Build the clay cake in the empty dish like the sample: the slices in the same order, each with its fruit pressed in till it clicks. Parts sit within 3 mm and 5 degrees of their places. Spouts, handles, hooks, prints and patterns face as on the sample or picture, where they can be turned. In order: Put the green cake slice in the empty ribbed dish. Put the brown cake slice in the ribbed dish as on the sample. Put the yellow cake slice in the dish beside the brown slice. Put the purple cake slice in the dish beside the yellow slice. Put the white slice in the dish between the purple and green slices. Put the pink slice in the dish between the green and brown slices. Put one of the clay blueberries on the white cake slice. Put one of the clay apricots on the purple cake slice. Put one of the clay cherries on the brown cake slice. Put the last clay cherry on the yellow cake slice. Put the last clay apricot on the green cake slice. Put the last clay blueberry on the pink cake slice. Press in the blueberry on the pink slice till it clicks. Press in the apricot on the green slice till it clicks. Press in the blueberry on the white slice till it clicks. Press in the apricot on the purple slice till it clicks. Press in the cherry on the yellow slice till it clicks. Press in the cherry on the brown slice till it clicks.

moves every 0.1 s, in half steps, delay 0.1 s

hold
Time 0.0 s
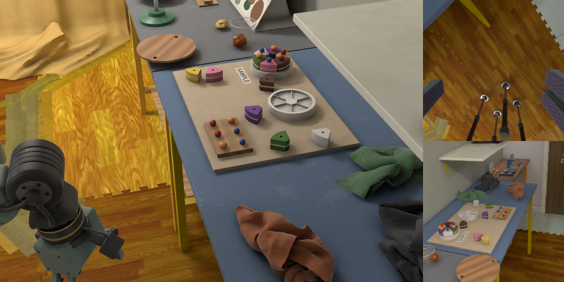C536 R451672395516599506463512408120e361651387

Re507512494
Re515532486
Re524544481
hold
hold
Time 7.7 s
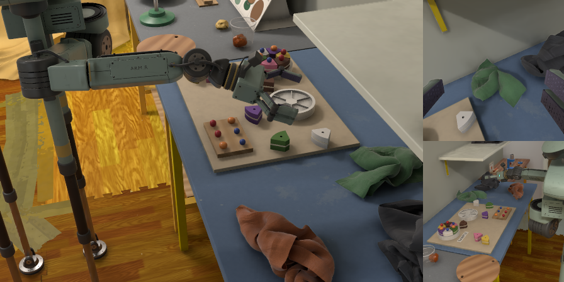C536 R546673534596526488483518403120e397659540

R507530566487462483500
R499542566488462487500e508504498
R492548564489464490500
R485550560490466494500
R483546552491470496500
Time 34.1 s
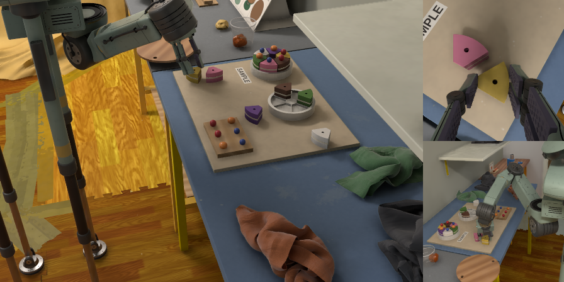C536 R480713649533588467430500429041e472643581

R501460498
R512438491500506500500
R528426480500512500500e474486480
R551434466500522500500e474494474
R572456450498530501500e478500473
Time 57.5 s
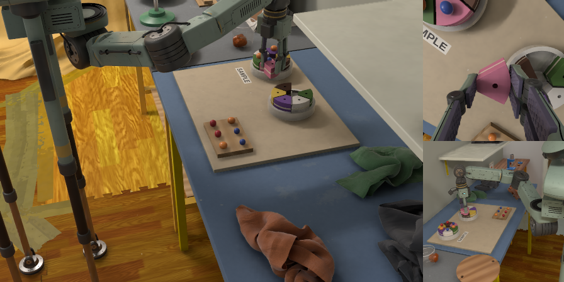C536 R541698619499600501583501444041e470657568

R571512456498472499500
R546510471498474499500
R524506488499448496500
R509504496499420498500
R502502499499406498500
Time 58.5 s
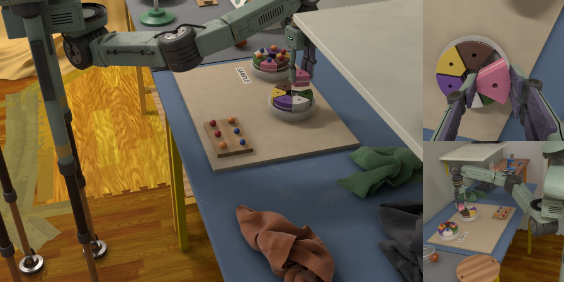C536 R557700609500600500579500561041e477662575

R500500500500472500500
hold
hold
R500506500500498500500
R498514501500496500500e495496495
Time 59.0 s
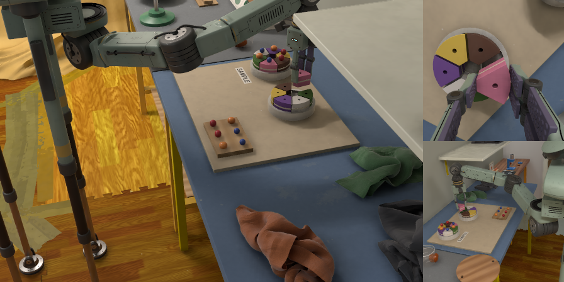C536 R557700609500600500561500579041e477662575

R498528501e492496492
R501538502e494504491
R500538500
R499532498
R500522500
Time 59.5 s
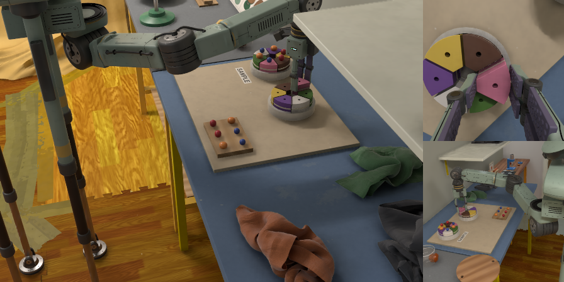C536 R557708609500600500560500580041e476663573

R500516500
R500508500
hold
R500500500
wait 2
R500500500500498500510
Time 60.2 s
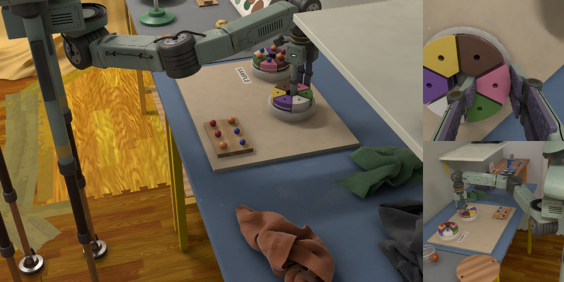C536 R557711609500600500560500580041e476665573

R500500500500498500509
hold
hold
R500490500
R500472500500502500500
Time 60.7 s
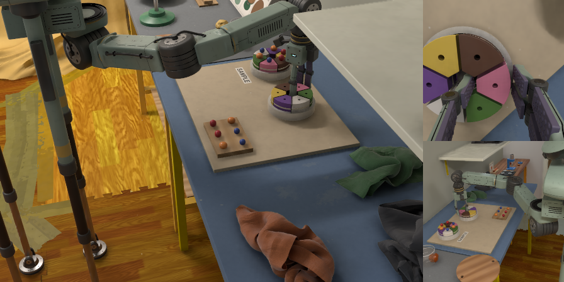C536 R557711609500600500559500581050e476665573

R493456496500506500473
R480450487502514501500
R467462478507522502500
R457482470509530502500
R452494465509534504500
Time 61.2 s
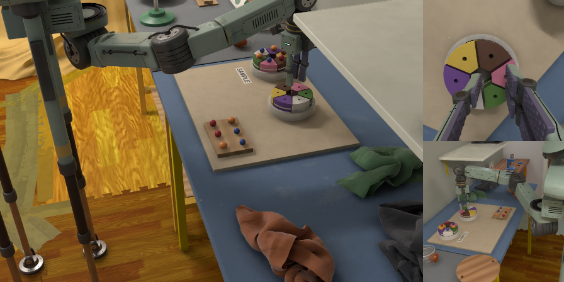C536 R552701606500600503569498572027e472660570

R451500463509536504500
R455500464511536501500
R455500462511536501500
R457500462511534501500
R459500463511534501500
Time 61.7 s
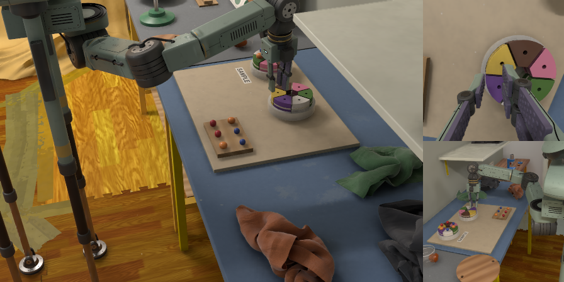C536 R539701595501599513589493544023e458661556

R461502463510536499500
R463502460510536499500
R463500460510534499500
R465500460510536497500
R467500459509534496500
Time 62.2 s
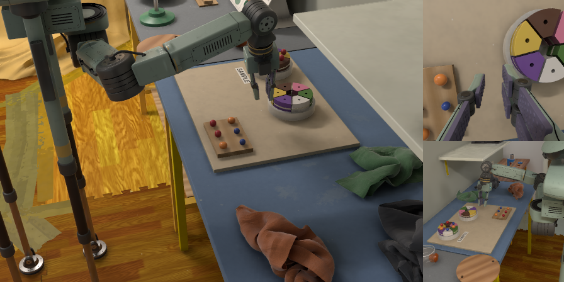C536 R528701585508597521599489511023e442664546

R468500459509536496500
R470500458509536496500
R472500458507536496500
R474500457507534494500
R477502459507534494500
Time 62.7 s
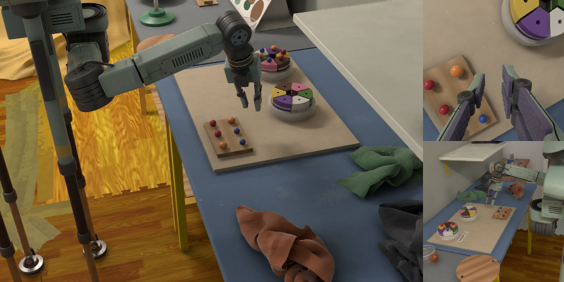C536 R520701573521595523596485476023e424667540

R478502456506534492500
R478500456506536492500
R481508458506534492500
R482524455504536493500
R486534462504530493500
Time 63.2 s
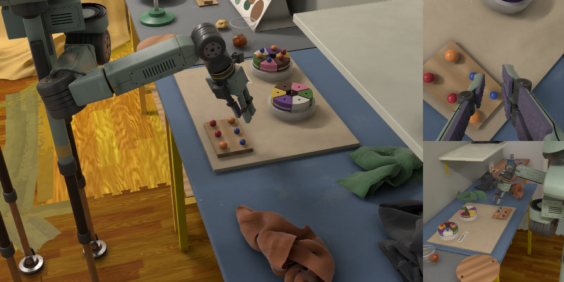C536 R514702561535592519581480445023e408670537

R491534475502520493500
R494526485501512498500
hold
hold
hold
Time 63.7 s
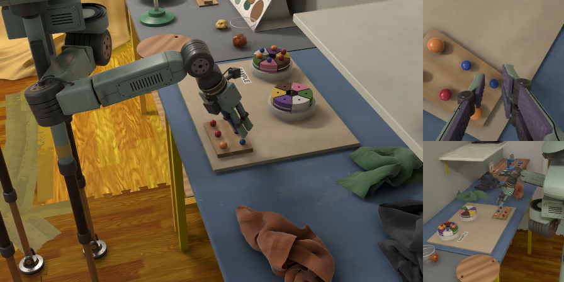C536 R512709556541590516572479434023e400675537

R503514497
R505528495
R505530495
R505526497
R503518497
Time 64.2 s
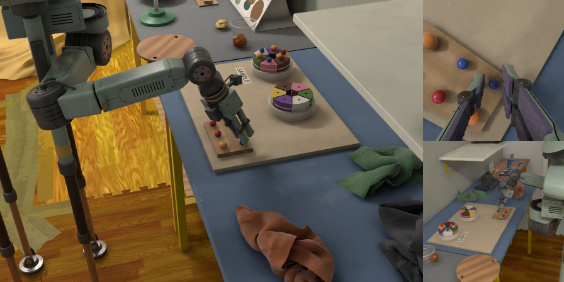C536 R513714555541590516572479434023e400677537

R501510498
hold
hold
R500500500499500498477
hold
hold
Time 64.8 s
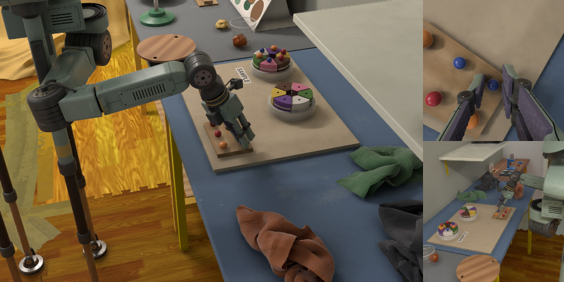C536 R514716555541590516572478434023e400678537

hold
hold
hold
hold
hold
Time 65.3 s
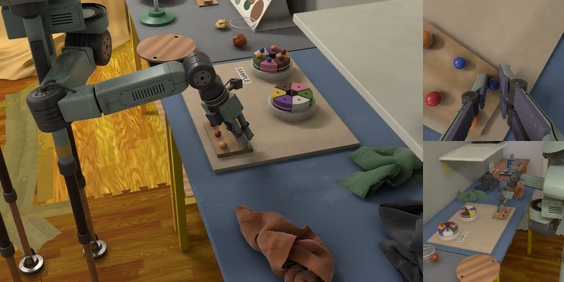C536 R514716555541590516572478434015e400678537

R501482502
R503460503500502500500
R517436516501508502500
R535424532500516500500
R554432550498524501500
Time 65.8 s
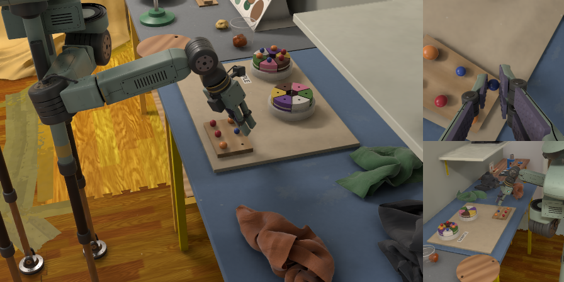C536 R516705558542590514569479431015e402673537

R565446559498528501500
R573468566499532498500
R578486570501534498500
R578496570499534498500
R579500572499534498500
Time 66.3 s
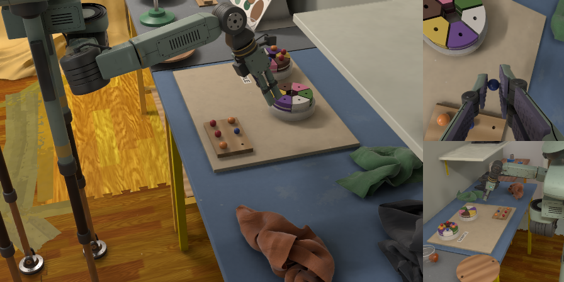C536 R535695575544590501547479414015e423657542

R577504571499534498500e601492539
R573508566499532498500e600502544
R559512551499524498500e577498540
R540508535499516498500
R518506514499508498500
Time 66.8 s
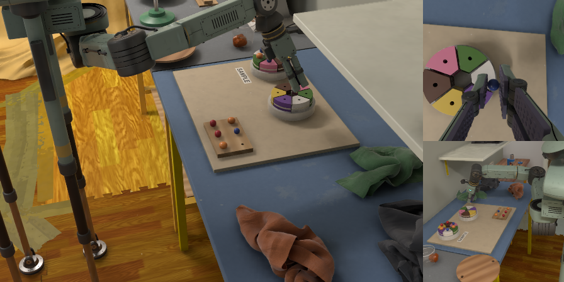C536 R554697592543590489522478405015e448653553

hold
hold
R500500500
R501502502
R501512502
R498524501
